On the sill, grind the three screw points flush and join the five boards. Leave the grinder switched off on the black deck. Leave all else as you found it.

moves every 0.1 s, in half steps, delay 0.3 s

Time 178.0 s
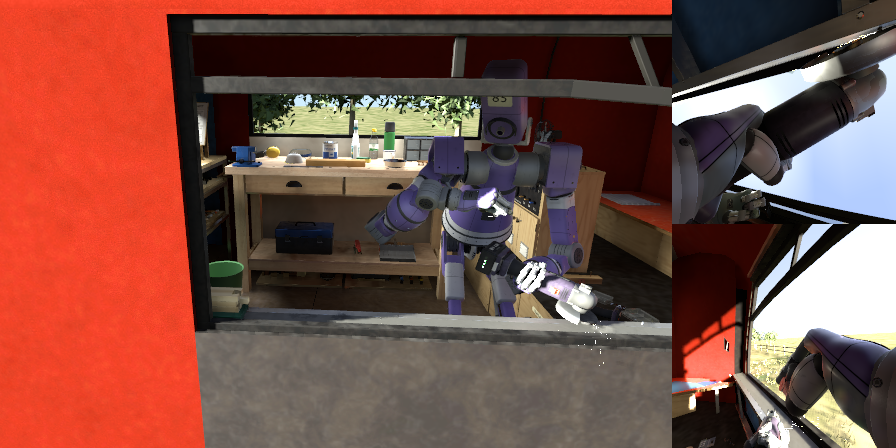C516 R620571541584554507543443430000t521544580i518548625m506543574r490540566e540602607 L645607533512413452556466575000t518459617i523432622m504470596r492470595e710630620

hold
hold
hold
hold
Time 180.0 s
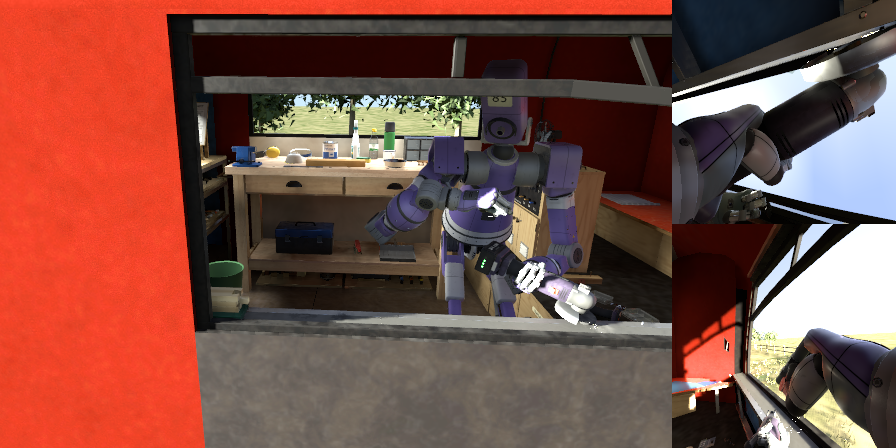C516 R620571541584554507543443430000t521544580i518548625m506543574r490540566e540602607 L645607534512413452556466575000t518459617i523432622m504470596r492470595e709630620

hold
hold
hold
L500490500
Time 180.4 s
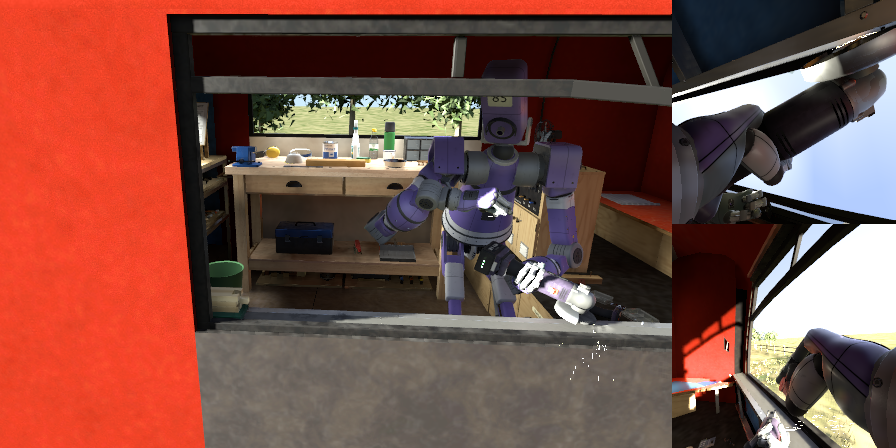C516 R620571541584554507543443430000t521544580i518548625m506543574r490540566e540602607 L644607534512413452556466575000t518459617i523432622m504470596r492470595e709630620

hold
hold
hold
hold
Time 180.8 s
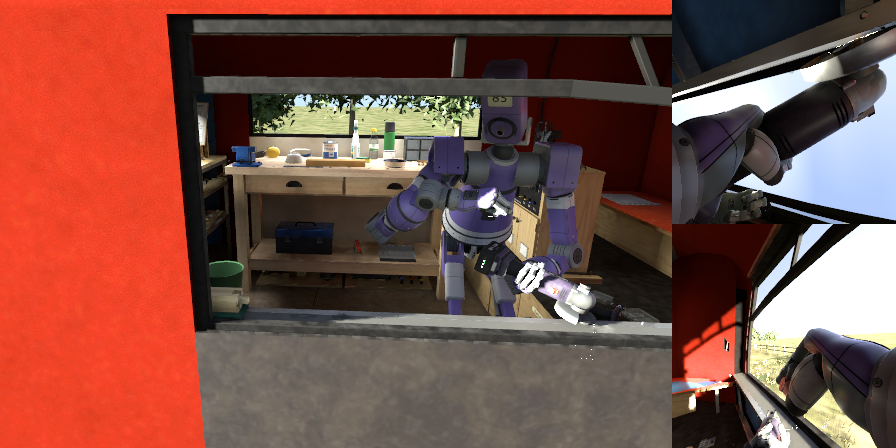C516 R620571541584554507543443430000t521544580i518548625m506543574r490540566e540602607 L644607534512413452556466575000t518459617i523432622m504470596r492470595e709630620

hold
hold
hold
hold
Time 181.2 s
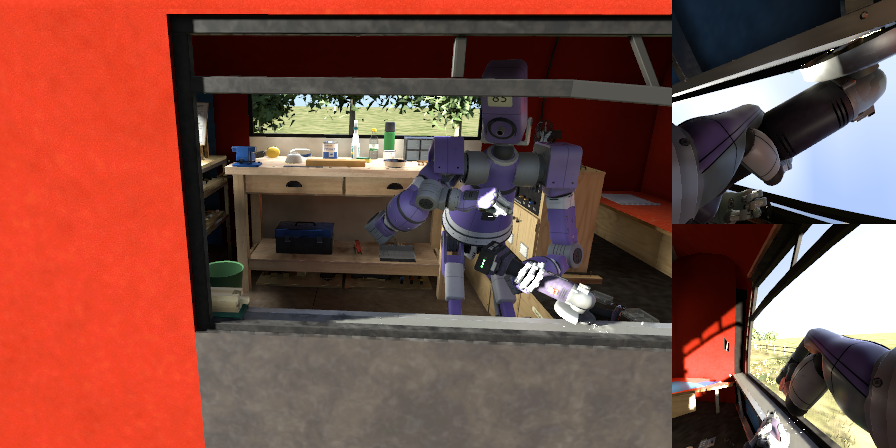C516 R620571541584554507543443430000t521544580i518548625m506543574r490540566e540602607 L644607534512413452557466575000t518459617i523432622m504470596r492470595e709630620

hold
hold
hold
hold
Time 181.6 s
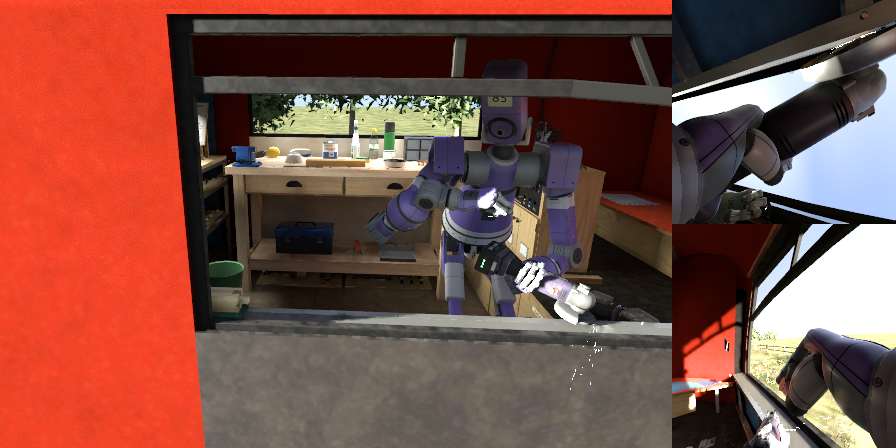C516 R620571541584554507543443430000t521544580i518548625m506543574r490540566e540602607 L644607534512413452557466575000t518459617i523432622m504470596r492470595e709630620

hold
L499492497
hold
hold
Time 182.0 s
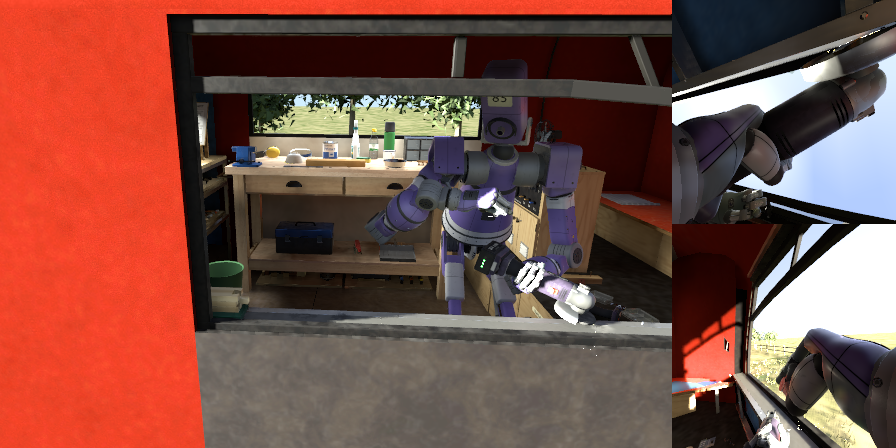C516 R620571541584554507543443430000t521544580i518548625m506543574r490540566e540602607 L644607534512413452557466575000t518459617i523432622m504470596r492470595e709630620

L500492500
hold
hold
hold
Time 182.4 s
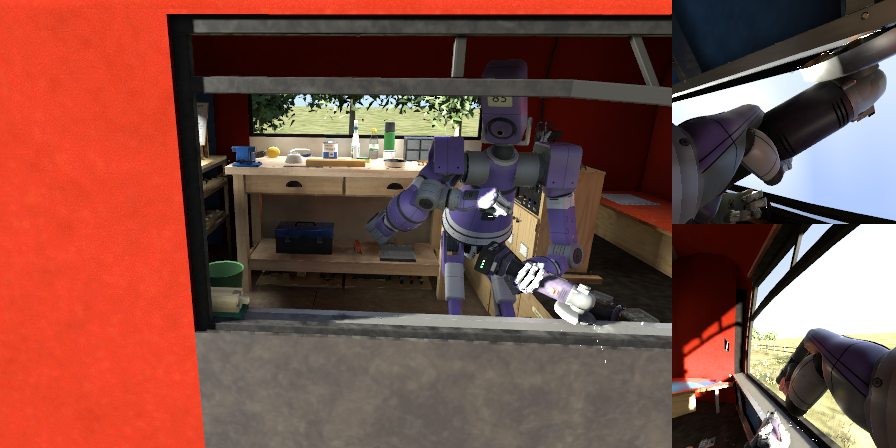C516 R620571541584554507543443430000t521544580i518548625m506543574r490540566e540602607 L644608534512413452557466575000t518459617i523432622m504470596r492470595e709630620

hold
hold
hold
hold
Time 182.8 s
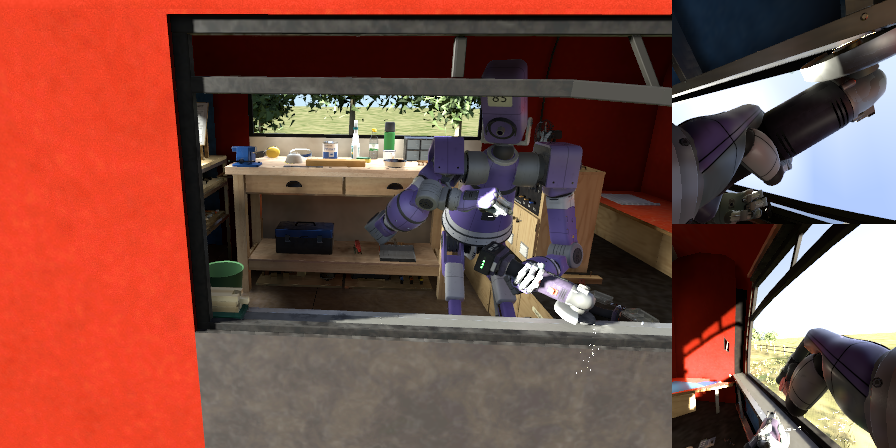C516 R620571541584554507543443430000t521544580i518548625m506543574r490540566e540602607 L644608534512413452556466575000t518459617i523432622m504470596r492470595e709630620

hold
hold
hold
hold
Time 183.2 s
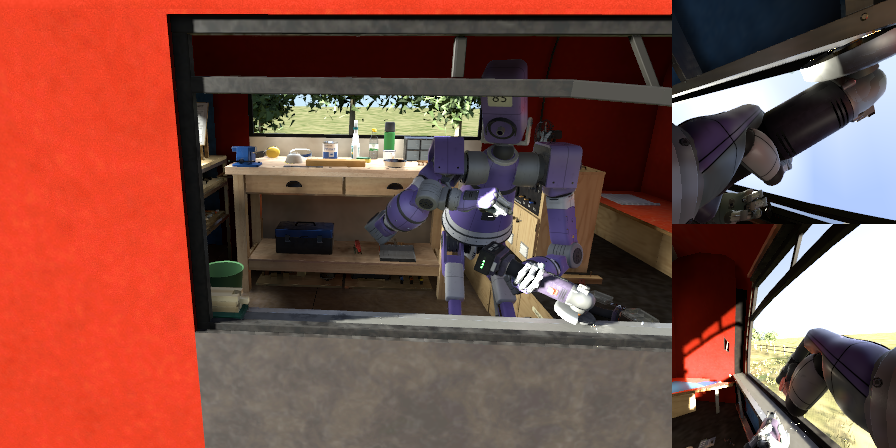C516 R620571541584554507543443430000t521544580i518548625m506543574r490540566e540602607 L644608534512413452556466575000t518459617i523432622m504470596r492470595e709630620

hold
L498490499
hold
hold
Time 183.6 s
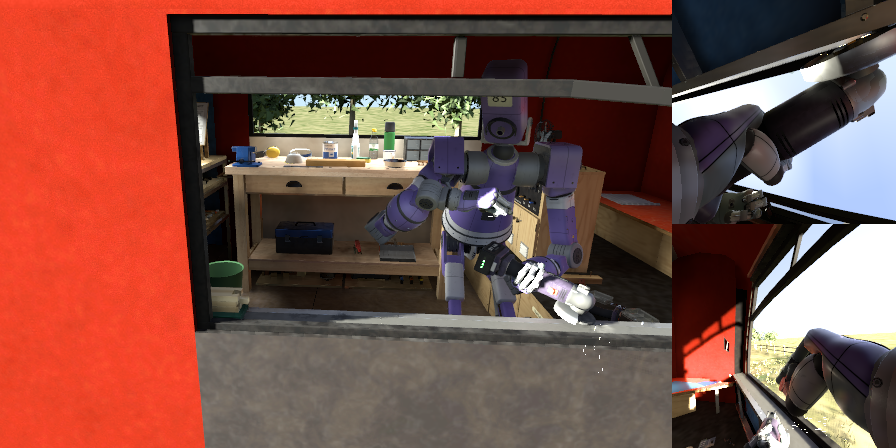C516 R620571541584554507543443430000t521544580i518548625m506543574r490540566e540602607 L644608534512413452557466575000t518459617i523432622m504470596r492470595e709630620

hold
hold
hold
hold
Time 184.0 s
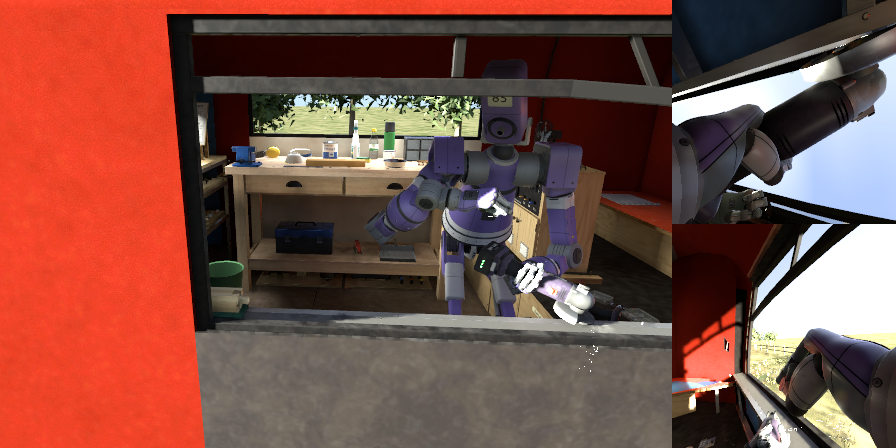C516 R619571541584554507543443430000t521544580i518548625m506543574r490540566e540602607 L644608534512413452557466575000t518459617i523432622m504470596r492470595e709630620

L498490499
hold
hold
L501490498
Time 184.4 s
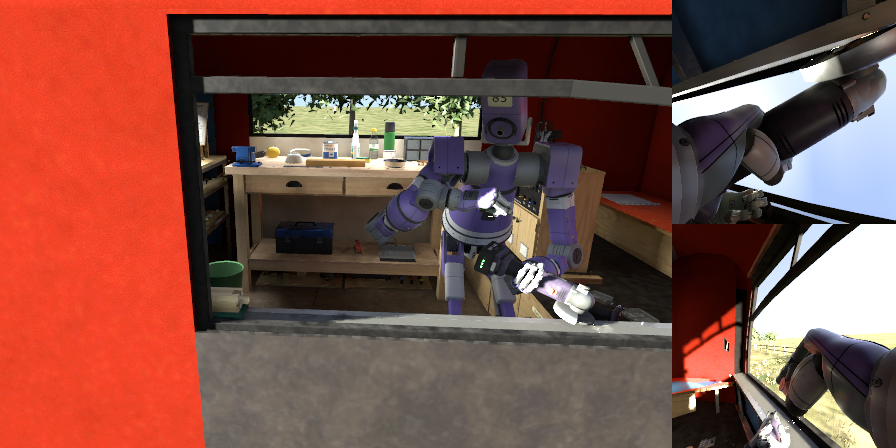C516 R620571541584554507543443430000t521544580i518548625m506543574r490540566e540602607 L644608534512413452557466575000t518459617i523432622m504470596r492470595e709630620

hold
hold
hold
L499490497
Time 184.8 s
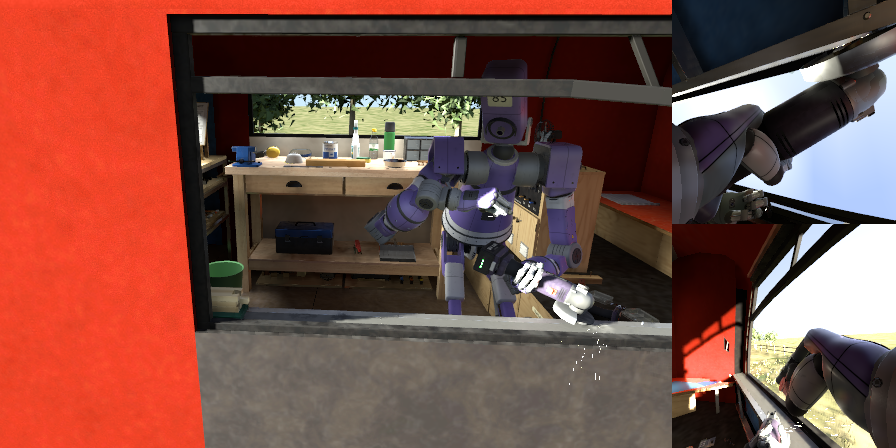C516 R619571541584554507543443430000t521544580i518548625m506543574r490540566e540602607 L644608534512413451557466575000t518459617i523432622m504470596r492470595e708630620

hold
hold
hold
hold
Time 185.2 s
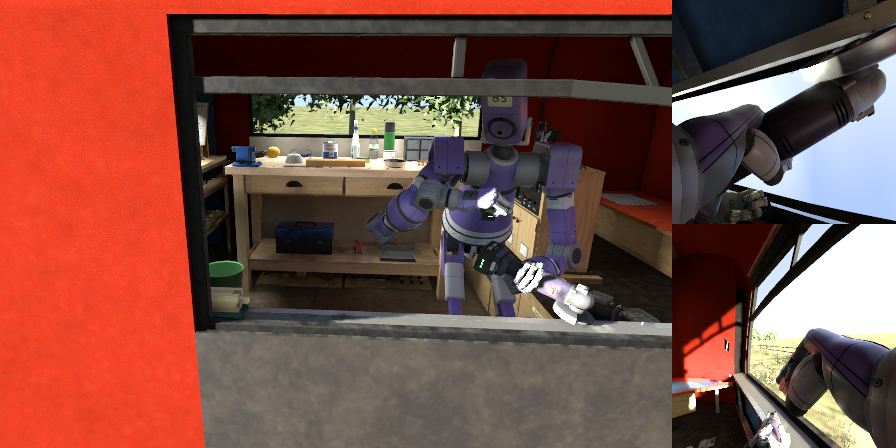C516 R619571541584554507543443430000t521544580i518548625m506543574r490540566e540602607 L644608534512413451557466575000t518459617i523433622m504470596r492470595e708630620

hold
L503486499
L505482498
L506480496
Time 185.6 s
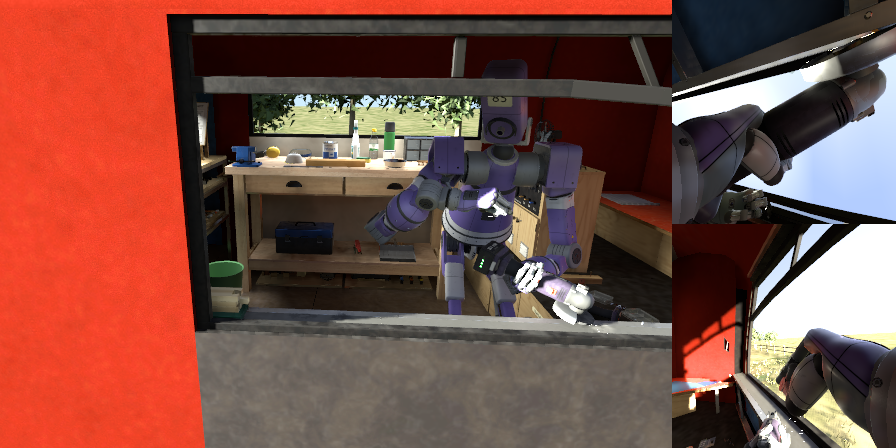C516 R620571541584554507543443430000t521544580i518548625m506543574r490540566e540602607 L644608534512413451557466575000t518459617i523433622m504470596r492470595e708630620

L504478495
L503472497
L505468498
L505466498
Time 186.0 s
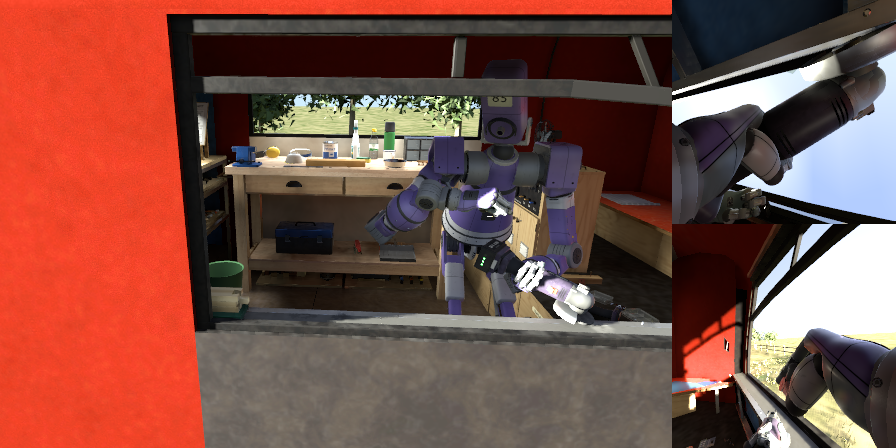C516 R620571541584554507543443430000t521544580i518548625m506543574r490540566e540602607 L644607534513414451557466575000t519459617i523432622m504470596r492470595e709630620

L503464497
hold
L501484498
hold
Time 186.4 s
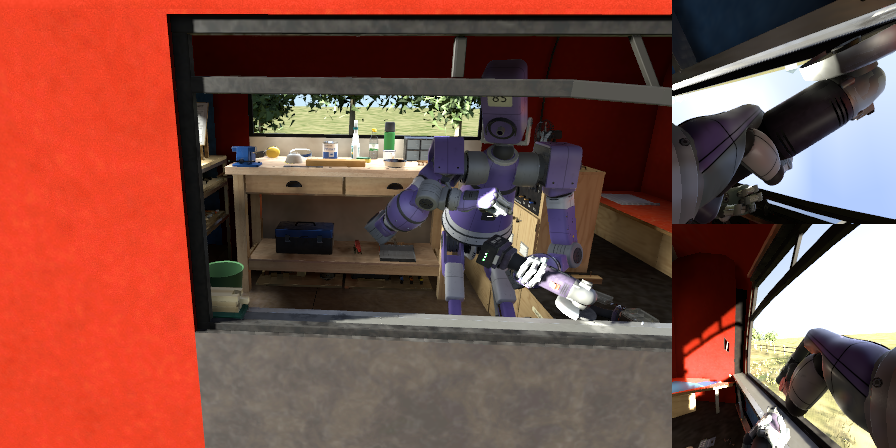C516 R620571541584554507543443430000t521544580i518548625m506543574r490540566e540602607 L645602533513414451557466575000t519459617i523432622m504470596r492470595e709630621

hold
hold
hold
hold
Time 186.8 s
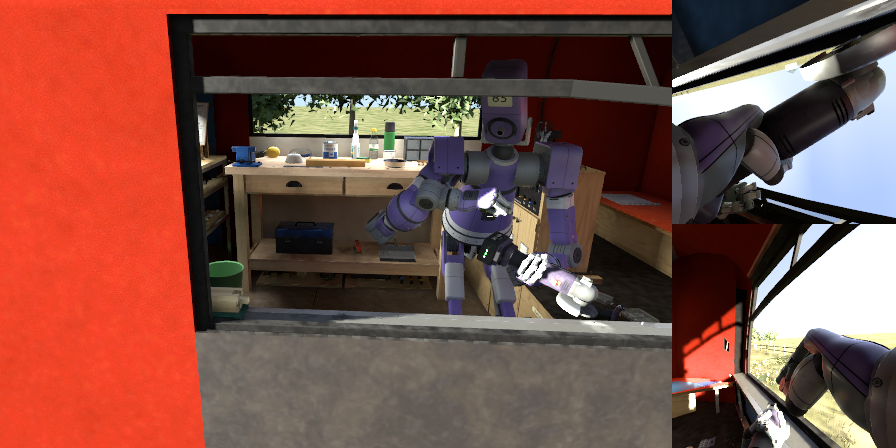C516 R620571540584554507543443430000t521544580i518548625m506543574r490540566e540602607 L645600533513414451557466575000t519459617i523432622m504470596r492470595e709630621

hold
hold
hold
hold
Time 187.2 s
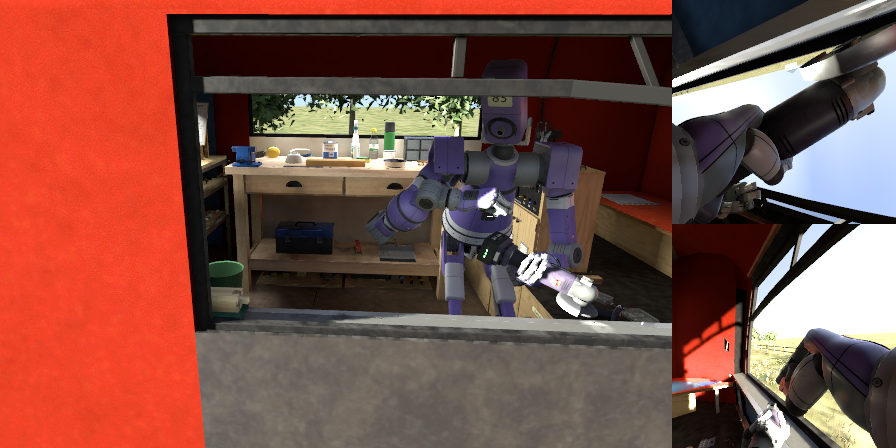C516 R620571540584554507543443430000t521544580i518548625m506543574r490540566e540602607 L645600533513414451557466575000t519459617i523432622m504470596r492470595e709630621

hold
hold
hold
hold
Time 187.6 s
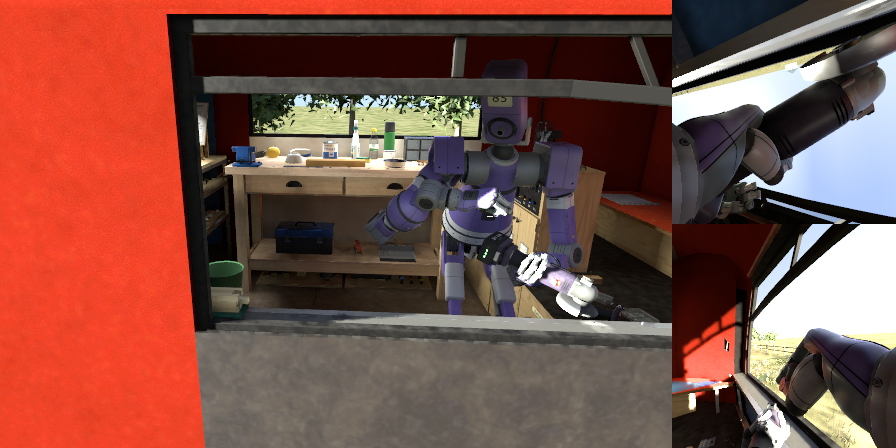C516 R620571540584554507543443430000t521544580i518548625m506543574r490540566e540602607 L645600533513414451557466575000t519459617i523432622m504470596r492470595e709630621

hold
hold
hold
hold
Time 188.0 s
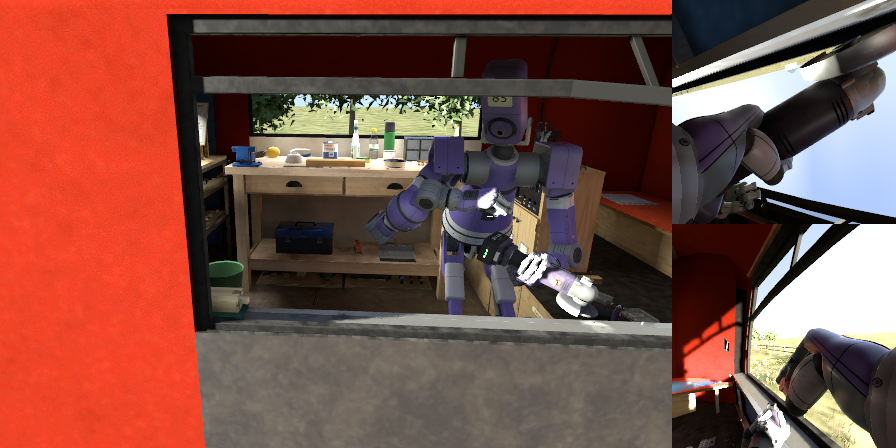C516 R620571540584554507543443430000t521544580i518548625m506543574r490540566e540602607 L645600533513414451557466575000t519459617i523432622m504470596r492470595e709630621

hold
hold
hold
L523488492504494501500
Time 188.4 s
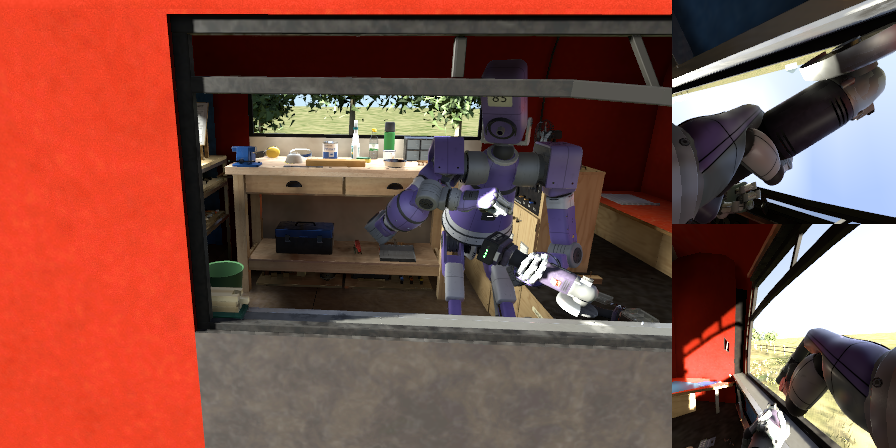C516 R620571540584554507543443430000t521544580i518548625m506543574r490540566e540602607 L645600533513414451557466575000t519459617i523432622m504470596r492470595e709630621

L547488485504490501500
L580488474502482501500
L600488467502478501500
L598488466504478501500
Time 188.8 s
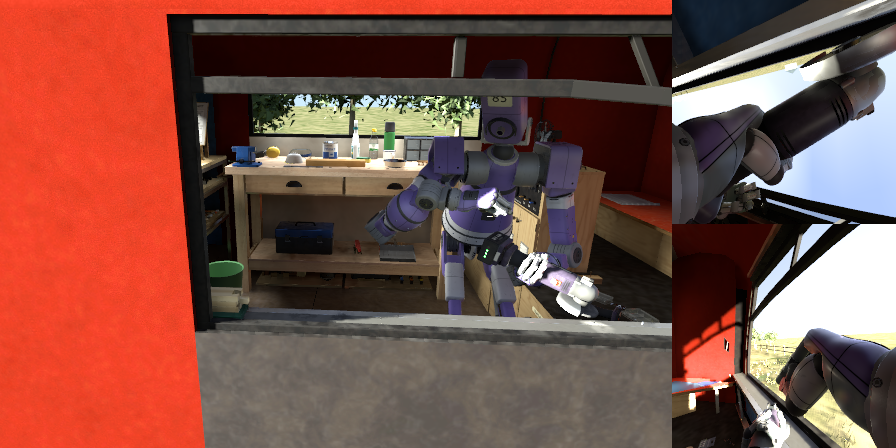C516 R619571541584554507543443430000t521544580i518548625m506543574r490540566e540602607 L647600533514414451556466575000t519459617i523432622m504470596r493470595e710630621

L582488473504480501500
L557488482503486503500
L535488488503492503500
L516490493
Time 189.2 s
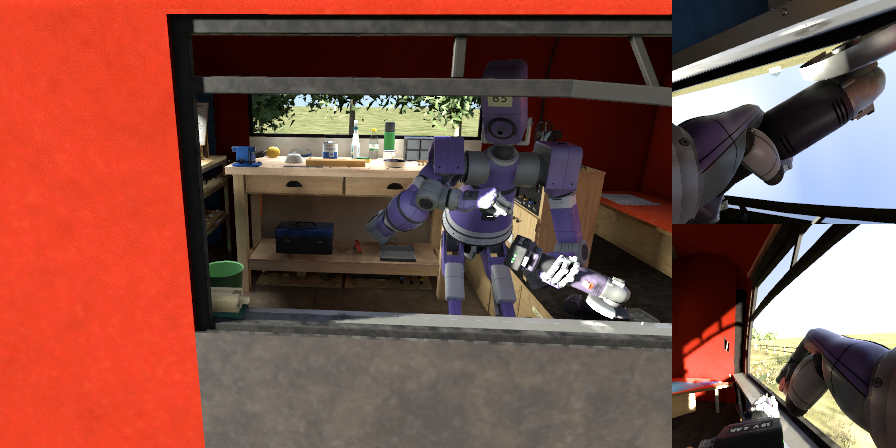C516 R620571540584554507543443430000t521544580i518548625m506543574r490540566e540602607 L666600527520413454545467583000t519459617i523432622m504470596r493470595e716628622

L505490498
hold
hold
hold
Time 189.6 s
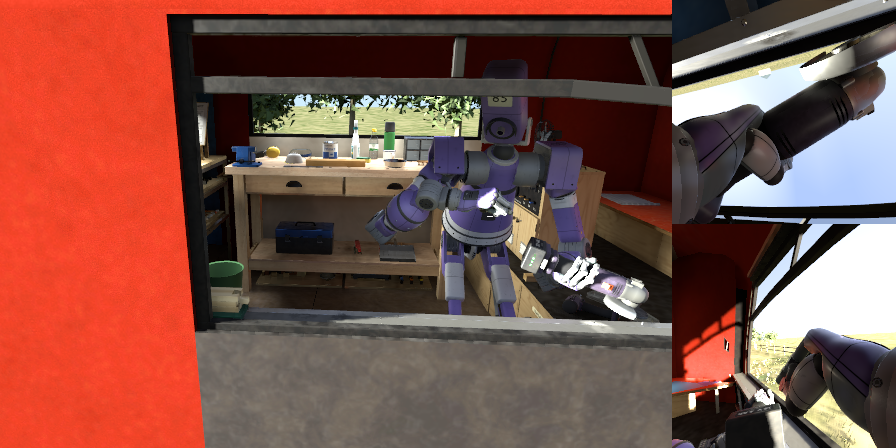C516 R620571540584554507543443430000t521544580i518548625m506543574r490540566e540602607 L674600524523413456540467586000t519459617i523432622m504470596r493470595e719627623

hold
hold
hold
hold
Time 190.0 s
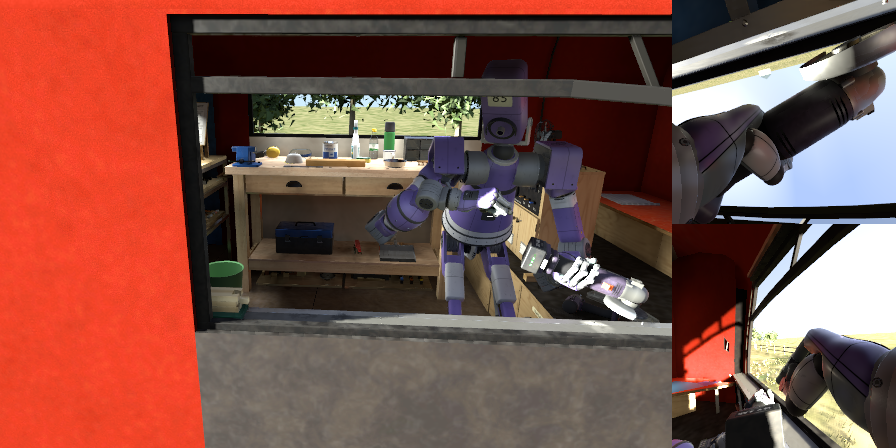C516 R620571540584554507543443430000t521544580i518548625m506543574r490540566e540602607 L674600524524413456540467586000t519459617i523432622m504470596r493470595e719627623

hold
hold
hold
hold
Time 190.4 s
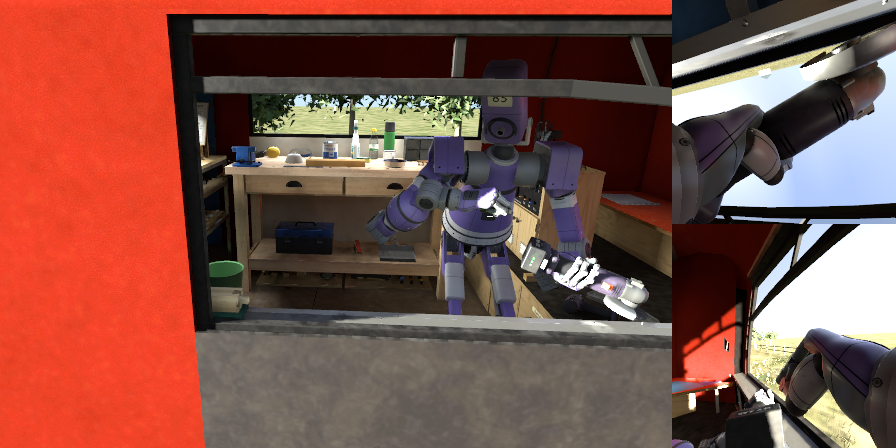C516 R620571540584554507543443430000t521544580i518548625m506543574r490540566e540602607 L674600524524413456540467586000t519459617i523432622m504470596r493470595e719627623

hold
hold
hold
hold
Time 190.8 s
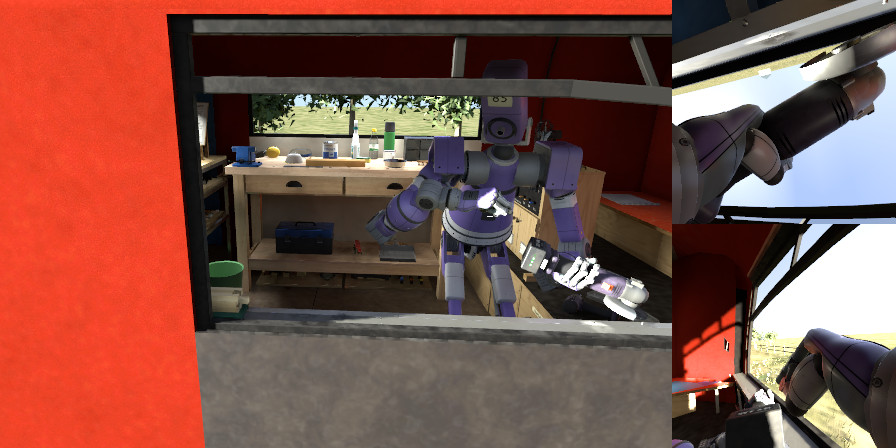C516 R620571540584554507543443430000t521544580i518548625m506543574r490540566e540602607 L674600524524413456540467586000t519459617i523432622m504470596r493470595e718627623

hold
hold
hold
hold
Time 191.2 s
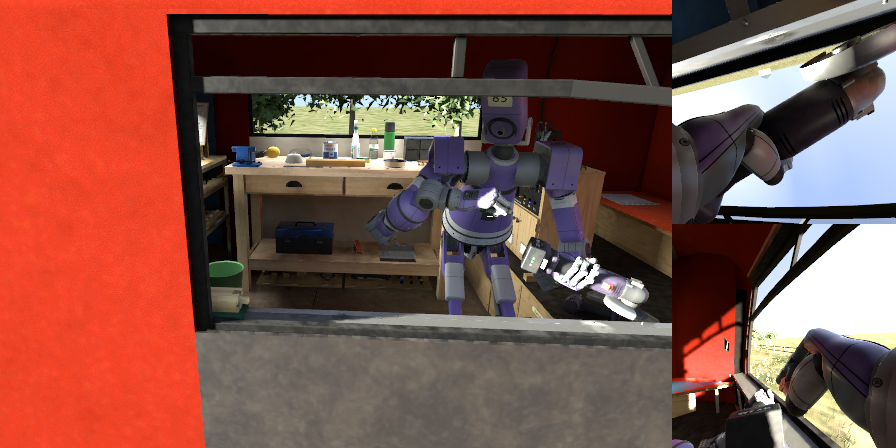C516 R620571540584554507543443430000t521544580i518548625m506543574r490540566e540602607 L674600524524413456540467586000t519459617i523432622m504470596r493470595e718627623

hold
hold
hold
hold
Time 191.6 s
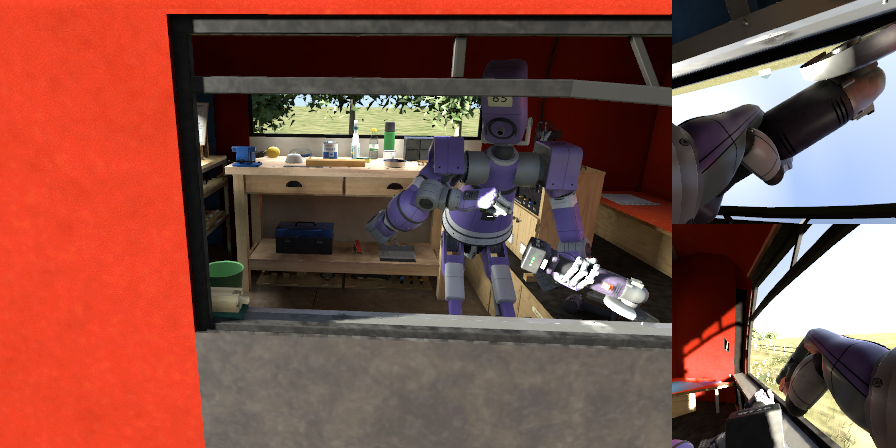C516 R620571540584554507543443430000t521544580i518548625m506543574r490540566e540602607 L674600524524413456540467586000t519459617i523432622m504470596r493470595e719627623

hold
hold
hold
hold
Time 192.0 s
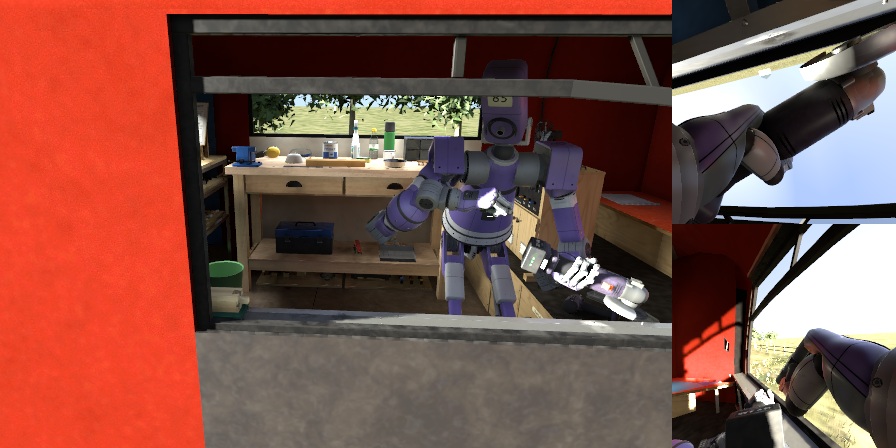C516 R620571540584554507543443430000t521544580i518548625m506543574r490540566e540602607 L674600524524413456540467586000t519459617i523432622m504470596r493470595e719627623

hold
hold
hold
hold
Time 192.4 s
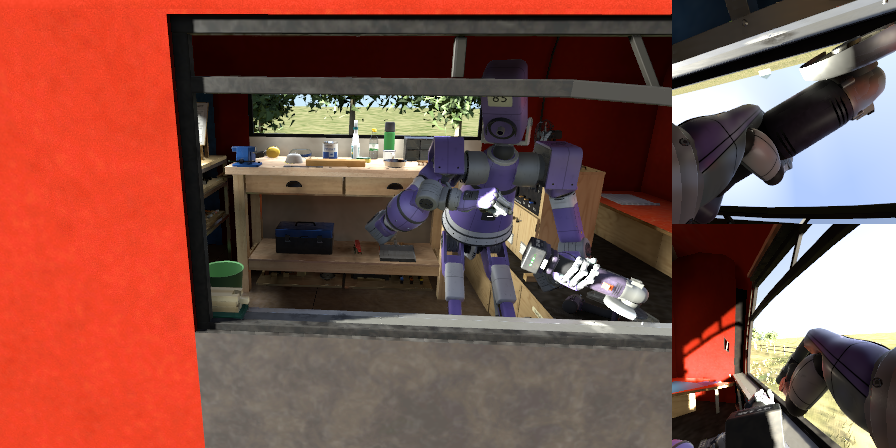C516 R620571540584554507543443430000t521544580i518548625m506543574r490540566e540602607 L674600524524413456540467586000t519459617i523432622m504470596r493470595e719627623

hold
hold
hold
hold
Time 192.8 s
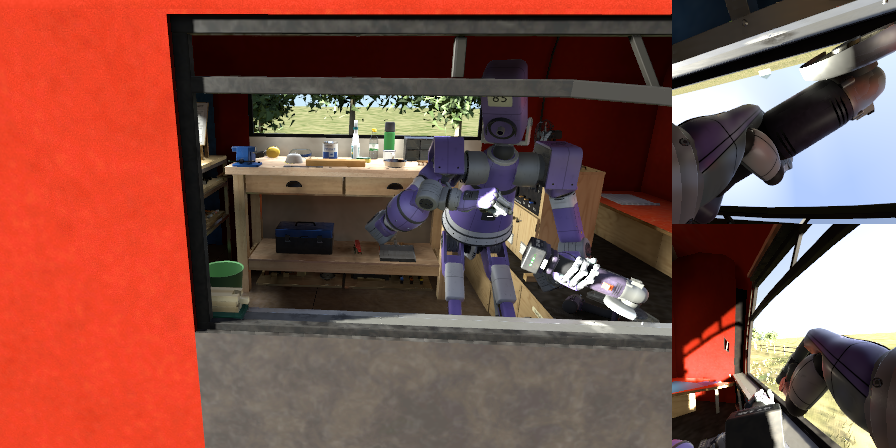C516 R620571540584554507543443430000t521544580i518548625m506543574r490540566e540602607 L674600524524413456540467586000t519459617i523432622m504470596r493470595e719627623

hold
hold
hold
hold
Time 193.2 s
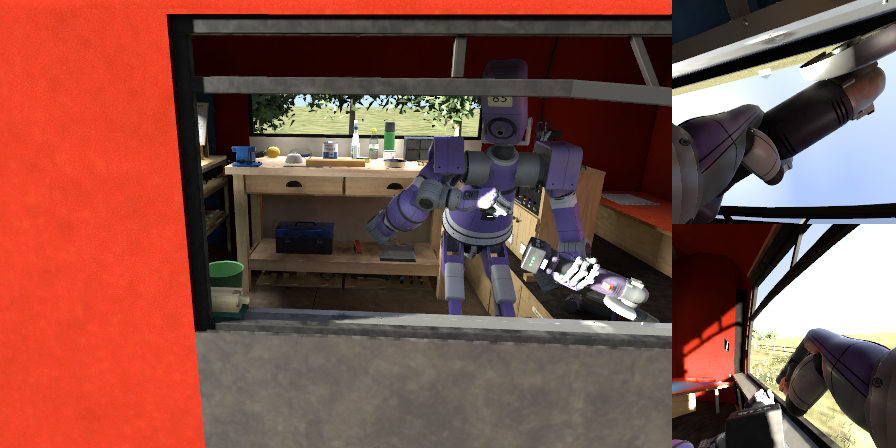C516 R620571540584554507543443430000t521544580i518548625m506543574r490540566e540602607 L674600524524413456540467586000t519459617i523432622m504470596r493470595e719627623

hold
hold
hold
hold
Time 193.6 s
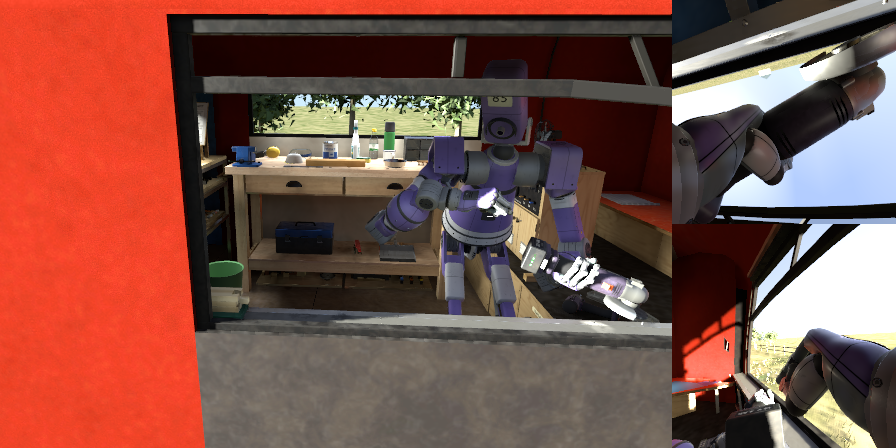C516 R620571540584554507543443430000t521544580i518548625m506543574r490540566e540602607 L674600524524413456540467586000t519459617i523432622m504470596r493470595e719627623

hold
hold
hold
hold
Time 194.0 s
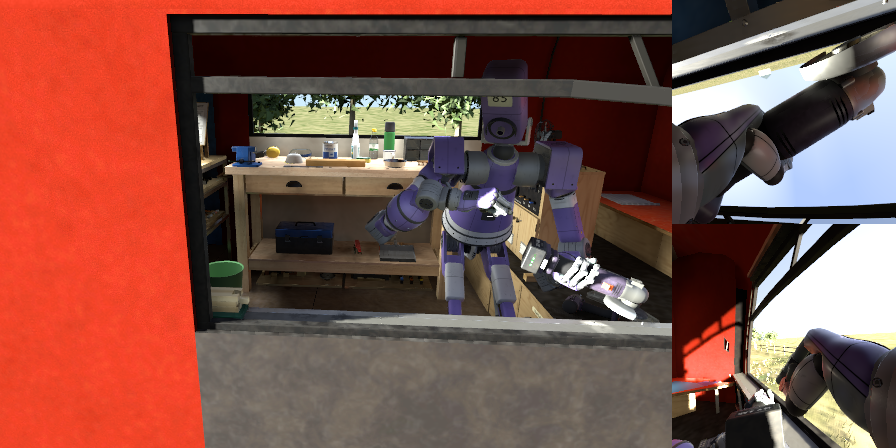C516 R620571540584554507543443430000t521544580i518548625m506543574r490540566e540602607 L674600524524413456540467586000t519459617i523432622m504470596r493470595e719627623

hold
hold
hold
hold
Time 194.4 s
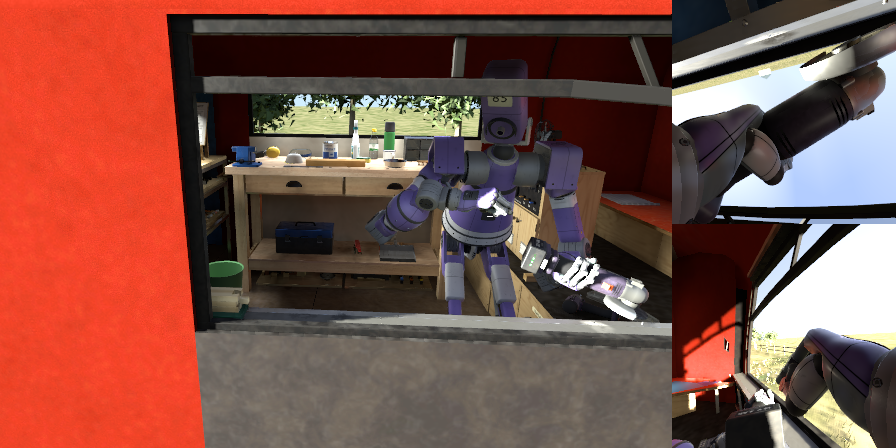C516 R620571540584554507543443430000t521544580i518548625m506543574r490540566e540602607 L674600524524413456540467586000t519459617i523432622m504470596r493470595e719627623

hold
hold
hold
hold
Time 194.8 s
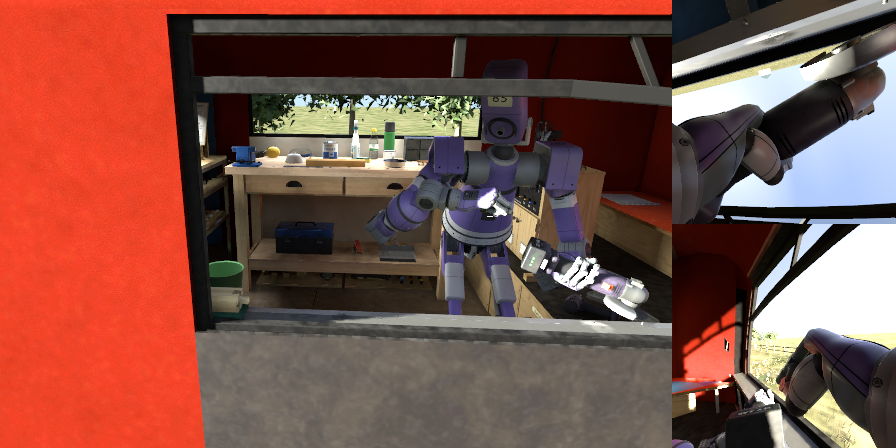C516 R620571540584554507543443430000t521544580i518548625m506543574r490540566e540602607 L674600524524413456540467586000t519459617i523432622m504470596r493470595e719627623

hold
hold
hold
L505496498
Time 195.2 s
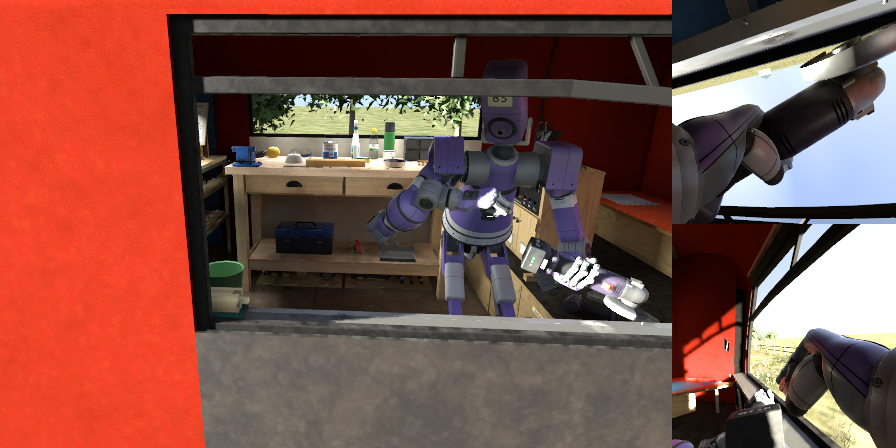C516 R620571540584554507543443430000t521544580i518548625m506543574r490540566e540602607 L674600524524413456540467586000t519459617i523432622m504470596r493470595e719627623

L508506497503498503500
L508510497
L506508496
L503502497
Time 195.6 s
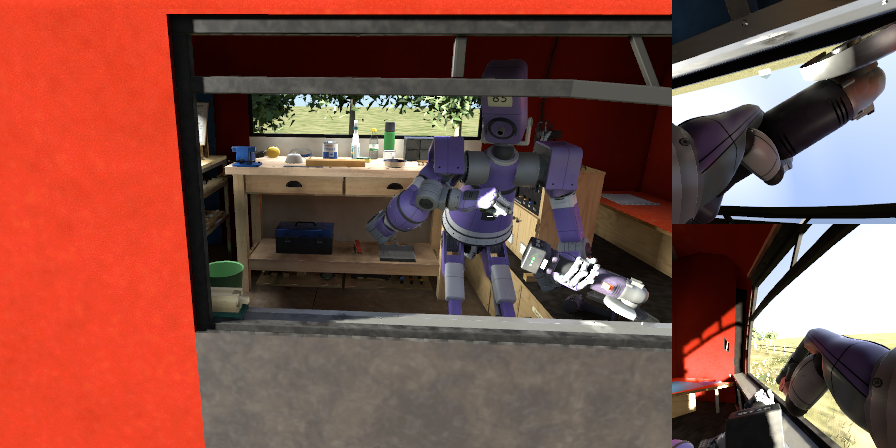C516 R620571541584554507543443430000t521544580i518548625m506543574r490540566e540602607 L674600524524413456540467586000t519459617i523432622m504470596r493470595e719627623

L503498499
L503494499
L501492498
L498492499
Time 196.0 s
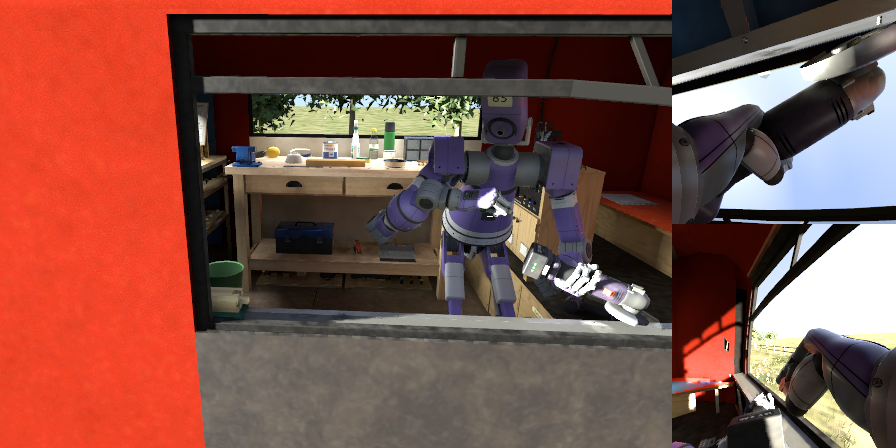C516 R620571540584554507543443430000t521544580i518548625m506543574r490540566e540602607 L676604524524414456539467586000t519459617i523432622m504470596r493470595e719627622

hold
L500492500
L500492500
L500494500
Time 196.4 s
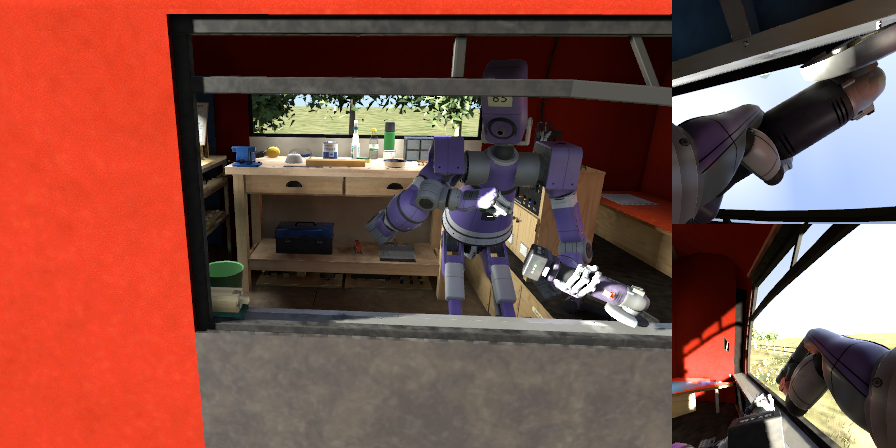C516 R620571540584554507543443430000t521544580i518548625m506543574r490540566e540602607 L676605524524414456539467586000t519459617i523432622m504470596r493470595e719627622

hold
L499492497
L499494497
hold
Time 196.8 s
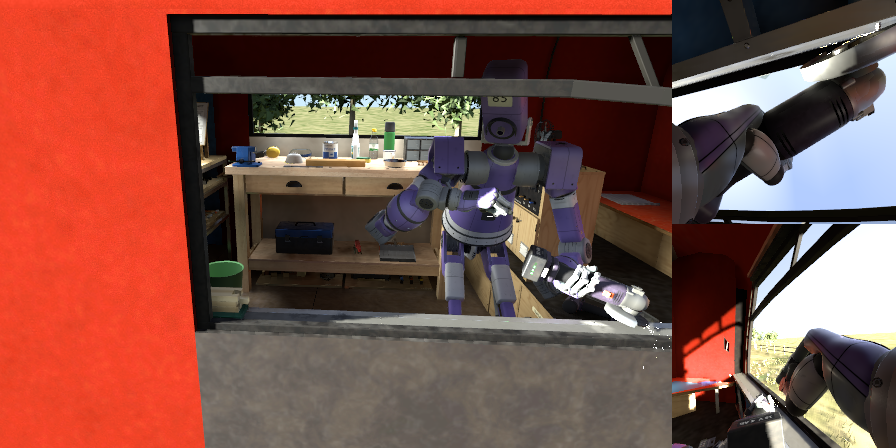C516 R620571541584554507543443430000t521544580i518548625m506543574r490540566e540602607 L675606524524413456539467586000t519459617i523432622m504470596r493470595e719627622

L500494500
hold
L498494499
hold
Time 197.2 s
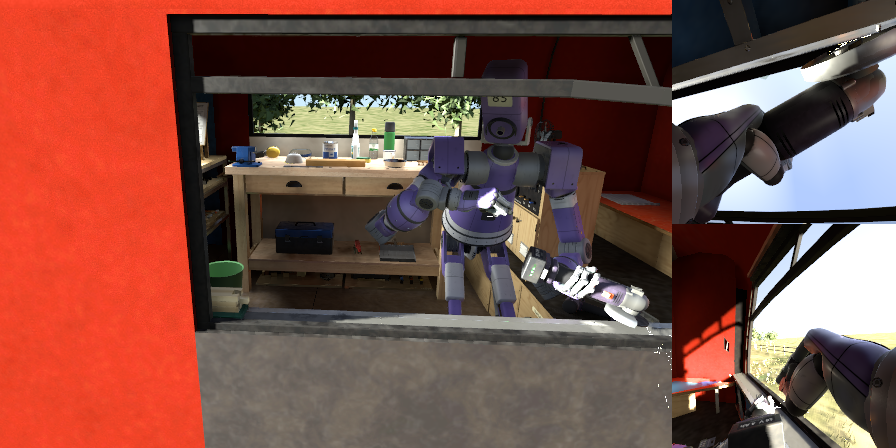C516 R620571541584554507543443430000t521544580i518548625m506543574r490540566e540602607 L675606524524413456538467586000t519459617i523432622m504470596r493470595e718627622

L498494499
hold
hold
hold
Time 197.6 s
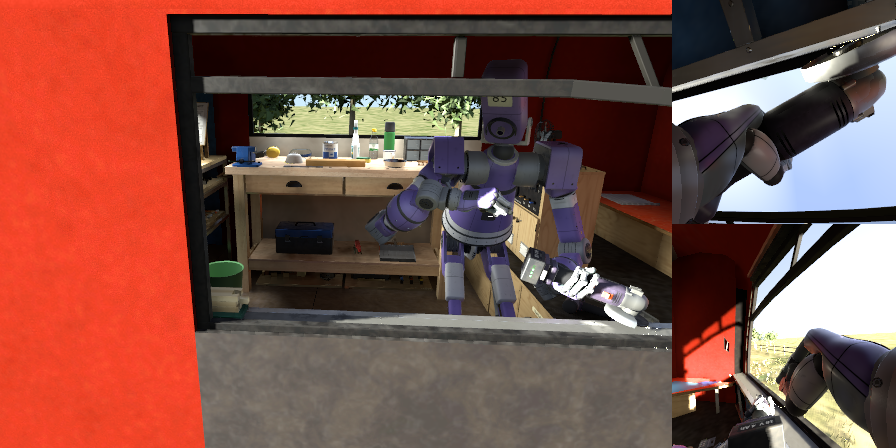C516 R620571541584554507543443430000t521544580i518548625m506543574r490540566e540602607 L675607524523413456538467586000t518459617i523432622m504470596r493470595e718627622

hold
hold
hold
hold
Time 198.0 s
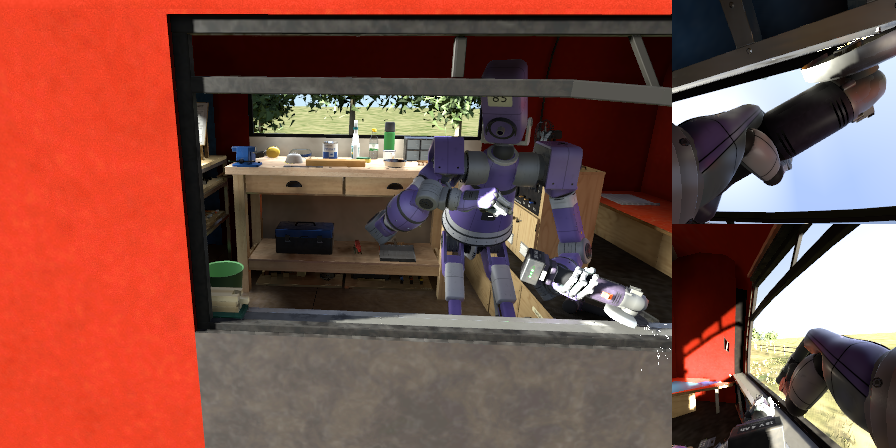C516 R620571541584554507543443430000t521544580i518548625m506543574r490540566e540602607 L675607524523413456538467586000t518459617i523432622m504470596r493470595e718627622

L500492500
hold
hold
L499492497
